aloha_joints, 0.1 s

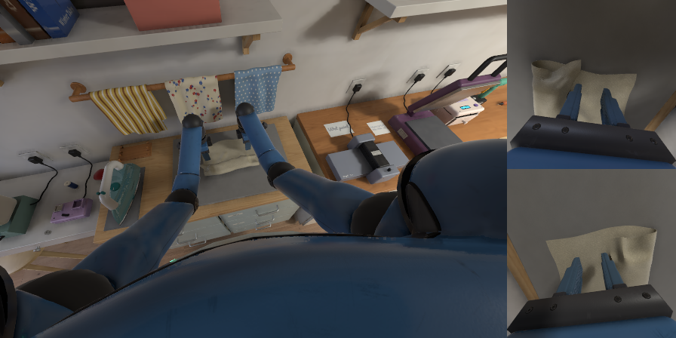R joints -11 36 63 0 -99 -83, 630 -105 903, 0 0 -100, -100 -8 0, 36. L joints -11 32 69 0 -102 -74, 613 110 903, 0 0 -100, 100 8 0, 36. Torso joints 721. Base. Camera 93 -15 1629, 47 -11 -88, -23 -97 0
[-0.196, 0.567, 1.205, 0.002, -1.774, -1.292, 0.38, -0.198, 0.627, 1.099, 0.004, -1.730, -1.453, 0.38, 0.721, 0.000, 0.000, 0.000]

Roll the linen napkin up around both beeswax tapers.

[-0.201, 0.593, 1.154, -0.007, -1.751, -1.288, 0.33, -0.199, 0.653, 1.052, 0.004, -1.709, -1.452, 0.33, 0.721, 0.000, 0.000, 0.000]
